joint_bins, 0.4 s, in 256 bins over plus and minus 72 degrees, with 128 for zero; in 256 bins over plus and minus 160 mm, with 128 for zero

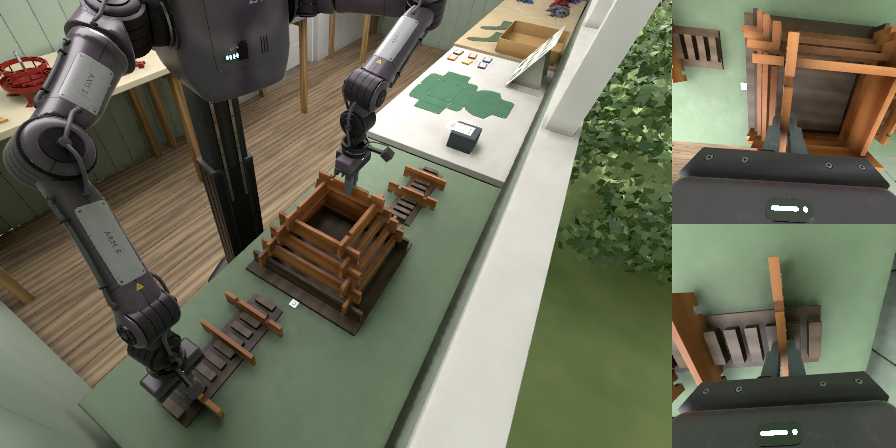R joints 68 46 -126 53 -38 14 -85, 470 -462 37, 0 0 -100, 24 -97 0, 9. L joints 93 34 -116 114 -67 -7 2, 385 119 233, 0 0 -100, 24 -97 0, 9. Torso joints 931. Base. Camera 854 -427 850, -47 50 -73, 69 72 5

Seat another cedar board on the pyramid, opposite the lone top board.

128 128 128 128 128 128 128 1 128 128 128 128 128 128 128 51 128 128 128 128
